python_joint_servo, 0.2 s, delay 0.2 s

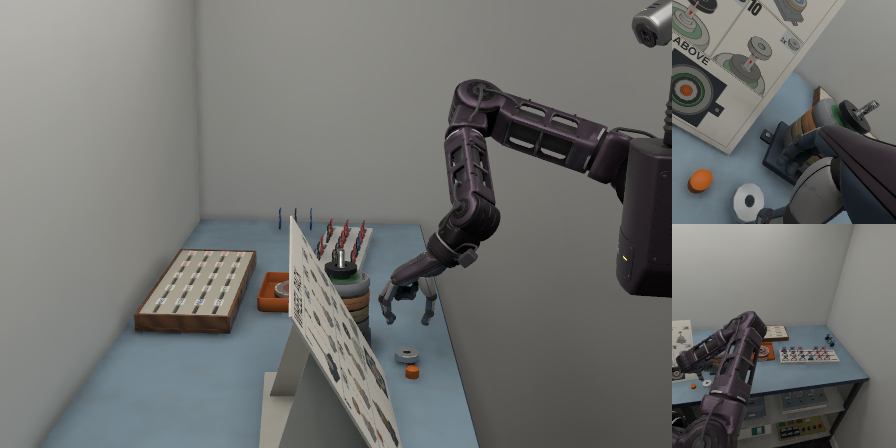R joints 110 15 -124 121 54 -69 119, 455 13 978, 1 0 -100, 100 0 1, 43, tips 13 13 104, 20 70 106, 6 67 105, -8 34 55, -18 33 50. Torso joints 700. Base. Camera 385 1322 1492, 14 -95 -26, -99 -15 2
arm.servo_j([1.922, 0.256, -2.168, 2.109, 0.935, -1.199, 2.072])
arm.gripper.move(0.043)
arm.move_thumb(0.013, 0.013, 0.104)
arm.move_index(0.020, 0.070, 0.106)
arm.move_middle(0.006, 0.067, 0.105)
arm.move_ring(-0.008, 0.034, 0.055)
arm.move_little(-0.018, 0.033, 0.050)
torso.move(0.700)
base.move(0.000, 0.000, 0.000)

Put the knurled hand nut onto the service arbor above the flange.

arm.servo_j([1.846, 0.242, -2.203, 2.084, 0.849, -1.199, 2.110])
arm.gripper.move(0.048)
arm.move_thumb(0.013, 0.009, 0.105)
arm.move_middle(0.006, 0.070, 0.105)
arm.move_little(-0.018, 0.033, 0.051)
